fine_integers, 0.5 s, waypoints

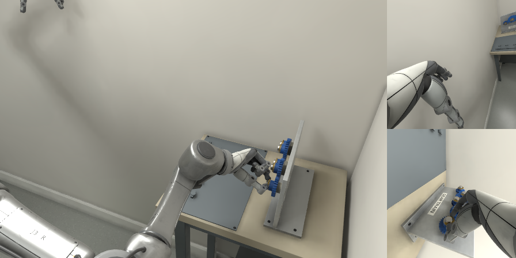R 771 -412 121, 53 -66 -54, 78 63 0, 11, tips 17 32 122, 18 70 124, 7 48 70, -11 46 62. L 396 404 451, 0 0 -100, -100 0 0, 104, tips 9 10 133, 25 -112 135, 6 -113 135, -11 -113 131. Base. Camera 280 -862 758, 40 71 -58, 87 -49 0
77092,-41174,12132,9350,19711,-5185,1079,1659,3177,12217,1808,6968,12368,679,4785,7011,-1072,4584,6212,39589,40395,45057,22204,-22187,-20,10370,876,996,13308,2490,-11243,13486,646,-11258,13531,-1139,-11326,13128,0,0,0

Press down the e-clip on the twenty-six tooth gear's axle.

76247,-40233,12332,9458,19932,-4975,1998,1549,2520,12222,1719,7636,12381,679,4716,7713,-1071,4468,6800,39611,40448,45048,22205,-22186,-2,10370,877,989,13310,2491,-11246,13485,647,-11255,13531,-1139,-11326,13128,9,-16,-10
